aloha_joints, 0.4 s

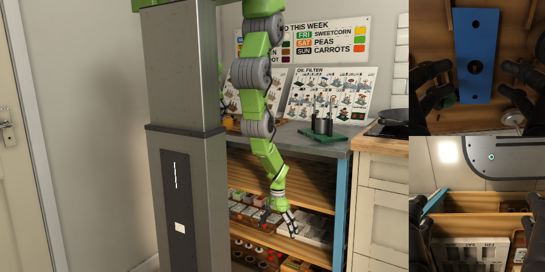R joints -7 -39 42 43 14 -53 -68, 211 -180 514, 0 0 -100, 0 100 0, 126, tips 18 -74 147, 18 74 147, -18 74 147, -18 -74 147. L joints 16 -16 70 59 48 -137 -58, 487 332 903, 7 8 -99, 4 100 9, 60, tips 19 37 139, 18 -38 139, -18 -38 138, -18 38 139. Torso joints 715. Base. Camera -904 -747 1247, 74 62 -25, 63 -77 -6
[0.282, -0.287, 1.225, 1.027, 0.840, -2.392, -1.010, 0.47, 0.019, 0.037, 0.139, 0.018, -0.038, 0.139, -0.018, -0.038, 0.138, -0.018, 0.038, 0.139, -0.130, -0.681, 0.732, 0.746, 0.245, -0.930, -1.194, 1.00, 0.018, -0.074, 0.147, 0.018, 0.074, 0.147, -0.018, 0.074, 0.147, -0.018, -0.074, 0.147, 0.715, 0.000, 0.000, 0.000]

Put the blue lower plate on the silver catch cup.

[0.286, -0.288, 1.212, 1.031, 0.836, -2.376, -1.020, 0.48, 0.019, 0.038, 0.139, 0.018, -0.038, 0.139, -0.018, -0.037, 0.138, -0.018, 0.038, 0.138, -0.131, -0.681, 0.732, 0.746, 0.245, -0.930, -1.194, 1.00, 0.018, -0.074, 0.147, 0.018, 0.074, 0.147, -0.018, 0.074, 0.147, -0.018, -0.074, 0.147, 0.715, 0.000, 0.000, 0.000]
